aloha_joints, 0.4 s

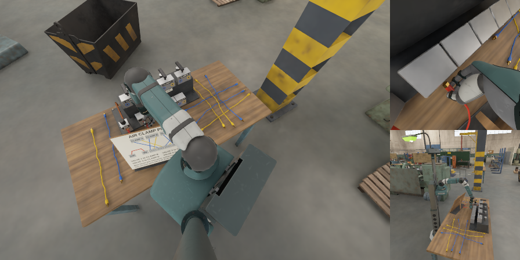R joints 11 75 78 34 92, 573 -63 882, 3 61 -80, -26 -76 -59, 8, tips 14 34 124, 22 59 125, 4 55 126. Torso joints 880. Base. Head -51 63. Camera -21 124 1811, 28 -35 -89, -78 -62 0
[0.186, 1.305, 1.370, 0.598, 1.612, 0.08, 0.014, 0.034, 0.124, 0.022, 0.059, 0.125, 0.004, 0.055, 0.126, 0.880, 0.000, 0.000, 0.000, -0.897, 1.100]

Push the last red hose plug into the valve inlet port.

[0.190, 1.327, 1.312, 0.632, 1.608, 0.00, 0.017, 0.058, 0.115, 0.020, 0.043, 0.119, 0.004, 0.047, 0.121, 0.880, 0.000, 0.000, 0.000, -0.896, 1.100]
